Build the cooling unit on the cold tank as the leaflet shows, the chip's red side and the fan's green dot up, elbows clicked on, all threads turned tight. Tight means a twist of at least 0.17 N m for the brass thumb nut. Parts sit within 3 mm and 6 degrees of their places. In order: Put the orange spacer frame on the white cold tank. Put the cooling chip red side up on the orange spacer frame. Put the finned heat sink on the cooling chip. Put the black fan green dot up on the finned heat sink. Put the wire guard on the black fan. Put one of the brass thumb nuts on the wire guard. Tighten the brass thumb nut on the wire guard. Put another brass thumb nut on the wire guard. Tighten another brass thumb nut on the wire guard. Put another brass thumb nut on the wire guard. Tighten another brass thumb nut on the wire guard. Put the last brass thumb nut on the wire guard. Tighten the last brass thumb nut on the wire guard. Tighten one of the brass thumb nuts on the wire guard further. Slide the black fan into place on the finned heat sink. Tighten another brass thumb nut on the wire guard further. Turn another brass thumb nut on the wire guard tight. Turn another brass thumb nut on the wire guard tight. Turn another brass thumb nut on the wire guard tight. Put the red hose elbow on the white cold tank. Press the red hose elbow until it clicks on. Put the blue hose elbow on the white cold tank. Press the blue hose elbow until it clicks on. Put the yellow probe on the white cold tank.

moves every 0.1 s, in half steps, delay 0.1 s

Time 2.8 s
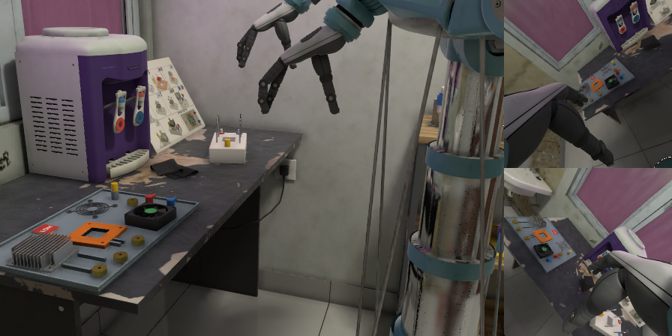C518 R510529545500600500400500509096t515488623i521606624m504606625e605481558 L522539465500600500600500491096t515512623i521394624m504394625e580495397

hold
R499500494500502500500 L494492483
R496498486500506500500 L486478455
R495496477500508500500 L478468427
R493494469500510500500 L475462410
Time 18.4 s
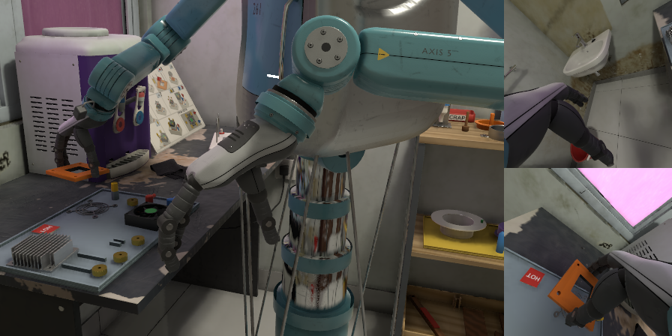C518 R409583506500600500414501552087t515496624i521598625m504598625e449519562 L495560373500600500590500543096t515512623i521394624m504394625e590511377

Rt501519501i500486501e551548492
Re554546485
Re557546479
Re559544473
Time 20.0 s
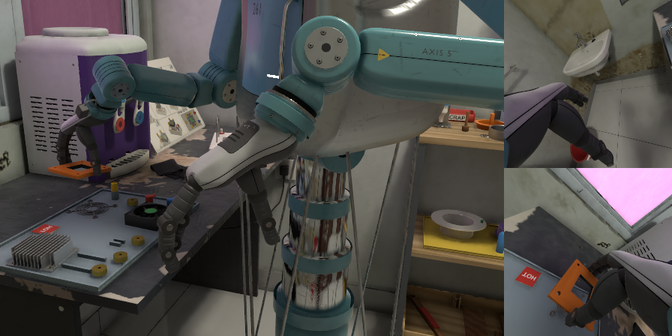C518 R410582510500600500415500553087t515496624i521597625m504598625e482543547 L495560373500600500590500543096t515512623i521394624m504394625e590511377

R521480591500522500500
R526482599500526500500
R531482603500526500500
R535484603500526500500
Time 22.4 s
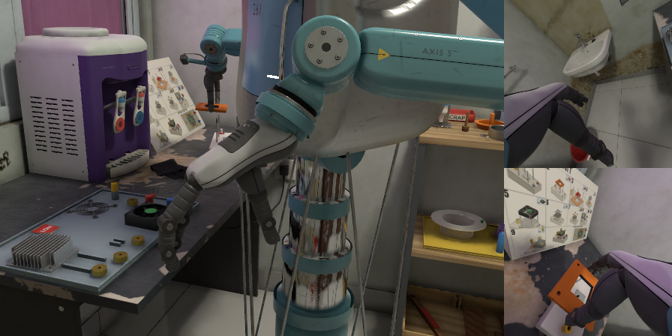C518 R473570629500600500500500600087t515496624i521597625m504598625e541518578 L495560373500600500590500543096t515512623i521394624m504394625e590511377

R548514543
R538518531
R527520521
R514514510
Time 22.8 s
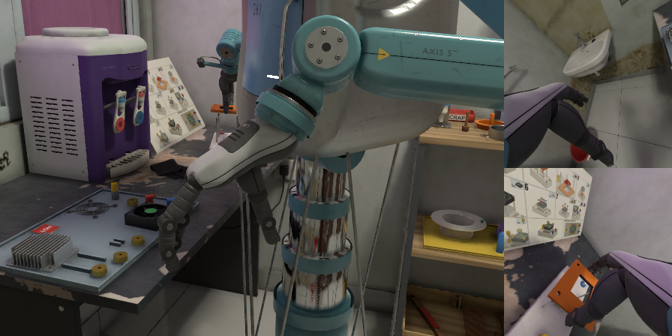C518 R482573637500600500500500600087t515496624i521597625m504598625e546514577 L495560373500600500590500543096t515512623i521394624m504394625e590511377

hold
hold
hold
hold
R500500496500502493500
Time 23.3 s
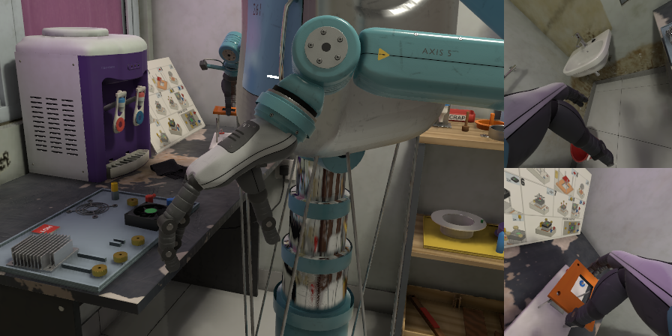C518 R483575638500600500500500600087t515496624i521597625m504598625e546514577 L495560373500600500590500543096t515512623i521394624m504394625e590511377

R499498491499502487500
R499498494501500490500
hold
hold
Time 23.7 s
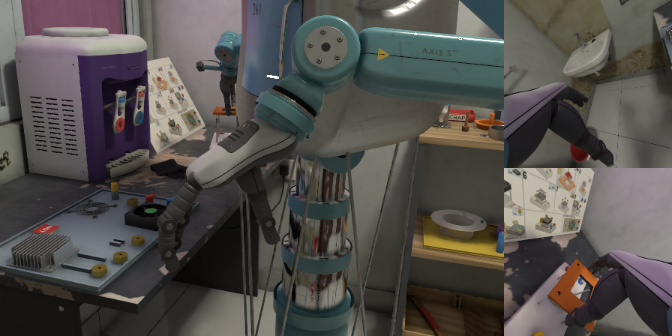C518 R483574637506600501501499600087t515496624i521597625m504598625e545514578 L495560373500600500590500543096t515512623i521394624m504394625e590511377

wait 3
R500502500
R500506500
R500510500
R500512500
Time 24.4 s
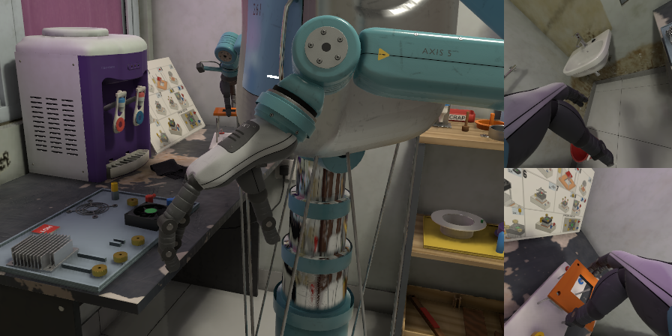C518 R484575637506600501501499600087t515496624i521597625m504598625e545515578 L495560373500600500590500543096t515512623i521394624m504394625e590511377

R500512500t501518502i499486502m500495500
R502510499
R502510499
R500510500
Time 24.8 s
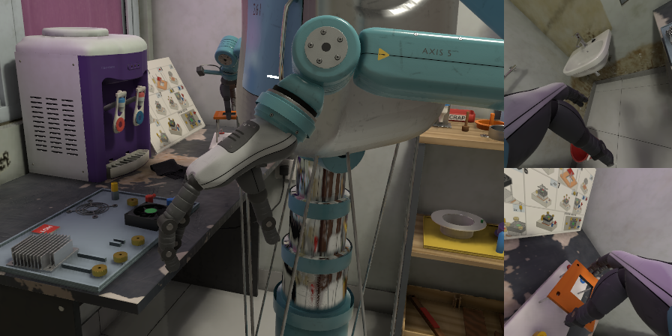C518 R484578637506600501500499600087t515495624i521597625m504598625e544516578 L495560373500600500590500543096t515512623i521394624m504394625e590511377

R500512500
R500512500
R500512500
R500512500
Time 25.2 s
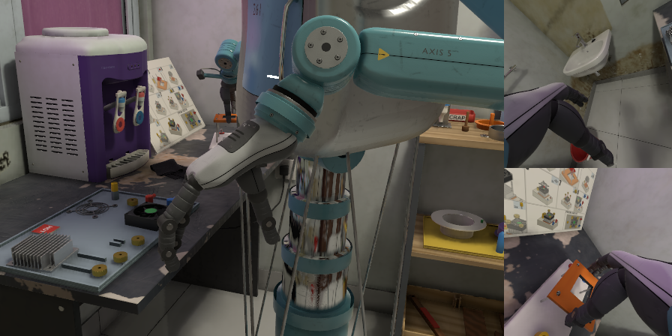C518 R484580637506600501500499600087t515495624i521597625m504598625e544517577 L495560373500600500590500543096t515512623i521394624m504394625e590511377

R500512500
R500510500
R500510500
R500512500
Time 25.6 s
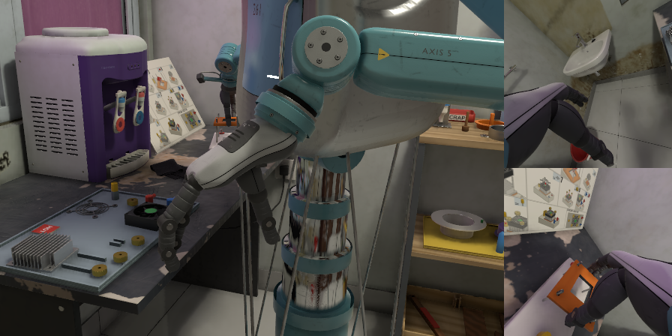C518 R484583637506600501500499600087t515495624i521597625m504598625e543518576 L495560373500600500590500543096t515512623i521394624m504394625e590511377

R500512500
R500512500
R500510500
R500510500
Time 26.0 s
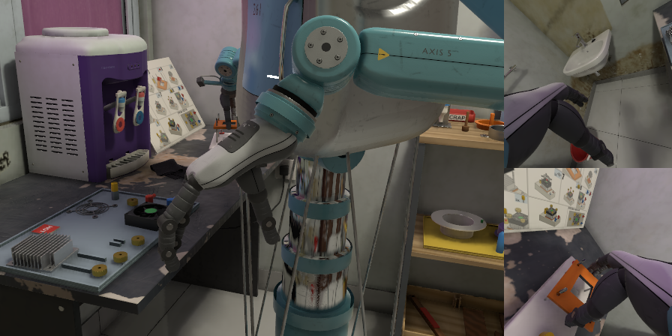C518 R484585637506600501501499600087t515495624i521597625m504598625e542519576 L495560373500600500590500543096t515512623i521394624m504394625e590511377

R500512500
R500512500e496498505
R500512500e496498505
R501510502
